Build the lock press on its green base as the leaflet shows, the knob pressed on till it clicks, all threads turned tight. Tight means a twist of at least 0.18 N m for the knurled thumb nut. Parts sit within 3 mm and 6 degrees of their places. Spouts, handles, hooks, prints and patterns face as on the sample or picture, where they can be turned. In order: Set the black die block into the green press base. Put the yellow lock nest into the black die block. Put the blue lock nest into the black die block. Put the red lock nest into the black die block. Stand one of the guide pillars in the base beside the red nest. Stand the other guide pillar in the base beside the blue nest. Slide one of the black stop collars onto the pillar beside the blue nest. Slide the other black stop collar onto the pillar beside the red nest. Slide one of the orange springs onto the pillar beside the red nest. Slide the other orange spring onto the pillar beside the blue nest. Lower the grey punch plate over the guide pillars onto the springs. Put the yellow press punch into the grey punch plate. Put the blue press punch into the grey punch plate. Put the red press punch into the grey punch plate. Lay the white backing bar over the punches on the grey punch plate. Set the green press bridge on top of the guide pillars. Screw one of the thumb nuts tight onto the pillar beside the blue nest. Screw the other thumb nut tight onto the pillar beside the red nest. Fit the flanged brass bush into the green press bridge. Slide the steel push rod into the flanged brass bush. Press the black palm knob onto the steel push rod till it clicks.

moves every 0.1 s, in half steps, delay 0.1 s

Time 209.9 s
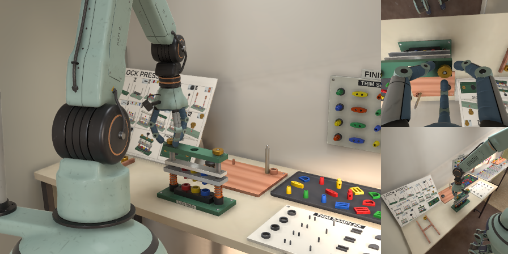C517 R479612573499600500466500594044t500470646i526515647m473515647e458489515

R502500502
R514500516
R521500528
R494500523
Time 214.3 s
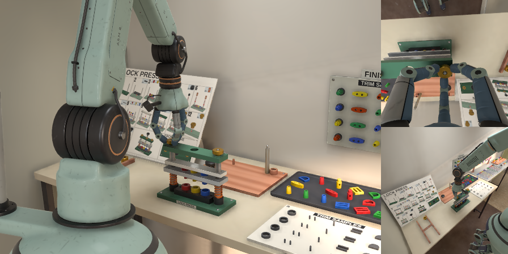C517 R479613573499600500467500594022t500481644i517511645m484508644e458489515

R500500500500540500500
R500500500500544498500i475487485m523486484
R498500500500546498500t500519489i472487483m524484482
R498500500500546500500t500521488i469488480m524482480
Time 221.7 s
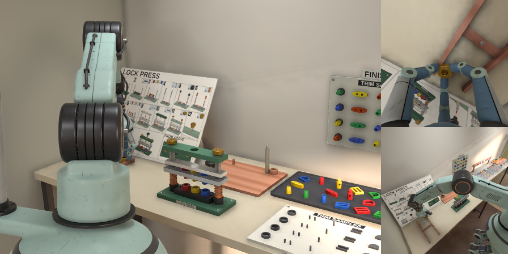C517 R435649637508599493420511559026t500479646i519510646m482510646e438542567

R500474500
R502446496
R514424481
R528420463t500507497
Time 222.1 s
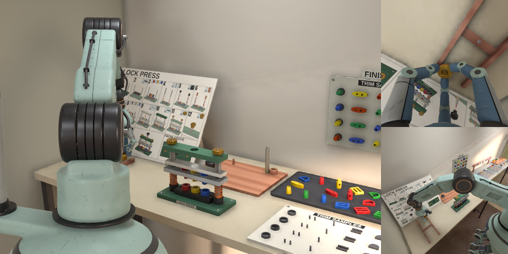C517 R435643637509599493420511559015t500485643i514507644m487508644e439538566

R544430446t500503500i495498498m504498499
R553446433t500494506i506504507m493504507
R542468446t500495505m494504506
R519488476t500498504i503502505m496502505
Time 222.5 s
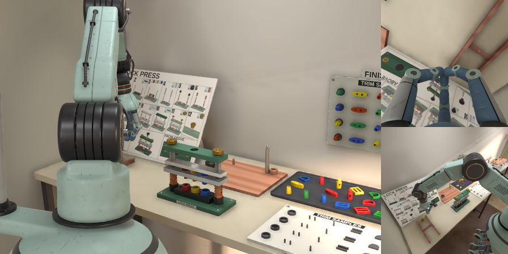C517 R444628626508599494420510559002t500489643i508504642m493504642e444520556

Rt500503501i498499501m501500502
Rt500505500i495498500m503498501
R500500500500500500500t500505500i495497500m505498500
Rt500503500i497499500m503499500
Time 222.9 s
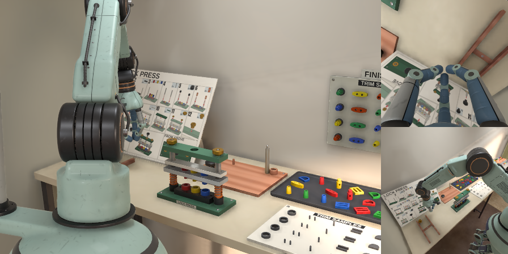C517 R446627623508599493420511559008t500488647i510506647m489506647e445517554

R495504506502504500500t500486500i513507500m488507500
R484510516504512502500t500481500i517510500m484509500
R478514522504518502500i515509500
R475518526504522502500
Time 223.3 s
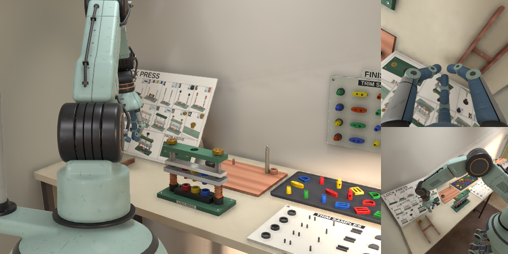C517 R445628624507600494422509562022t500480647i516509647m484509647e445518555

R475518528504522504500
R475518528504522504500
R475516528506522505500
R475518528506522505500
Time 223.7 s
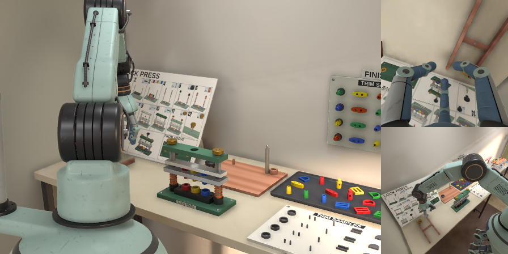C517 R439631630504600496433506574039t500472647i524514647m476514647e443524558

R475516526504522504500
R475518526504522504500
R477516526504520502500
R480514522504518502500
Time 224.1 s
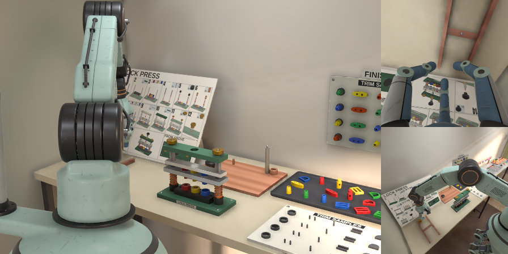C517 R434635636501600498445503584039t500472647i524514647m476514647e441530562

R484510514504514502500
R493504507502506502500
hold
hold
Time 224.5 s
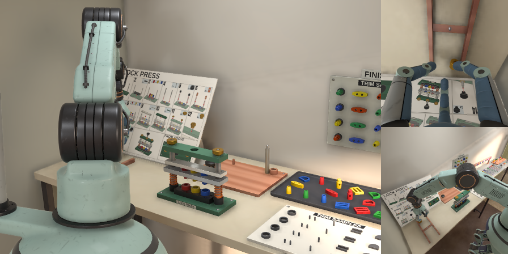C517 R430637640499600500455500590039t500472647i524514647m476514647e439533564

R500500500502498498500
R498502502507484493500t500498500i502501500m498501500
R496502502512468483500
R494502503515452473500
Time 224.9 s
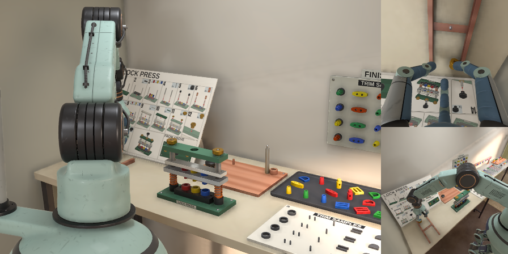C517 R430638640501600502451499587040t500472647i524514647m476514647e439532563

R492504503518442466500
R491506505516438459500
R491504505513440455500
R489506505509442453500
